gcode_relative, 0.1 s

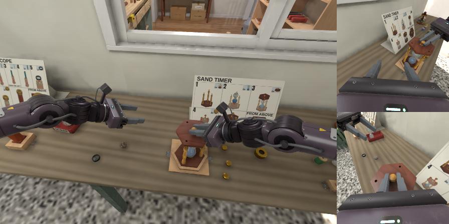R 496 -53 1041, 42 69 -59, 86 -51 0, 20. L 523 171 1072, 49 -69 -53, -81 -58 0, 64. Base. Head 6 47. Camera 134 11 1518, 68 7 -73, 10 -99 0

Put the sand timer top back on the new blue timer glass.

T1 G91 G1 X-0.7 Y-0.2 Z-1.9 A0.0 B0.0 C0.0 S9.7
T2 G91 G1 X0.1 Y-0.8 Z0.0 A0.0 B0.0 C-0.2 S64.4
